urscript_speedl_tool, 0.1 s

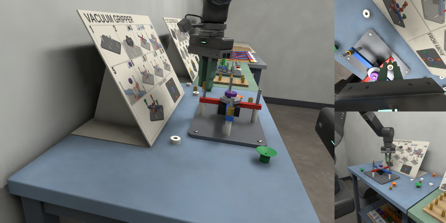R 112 153 619, 0 100 0, -63 0 78, 15. Camera 257, 2 36 93, 100 -5 0

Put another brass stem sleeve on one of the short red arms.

speedl(in_tool([-0.002, 0.004, 0.062, 0.00, 0.00, 0.00]), a=5)
rq_move(236)
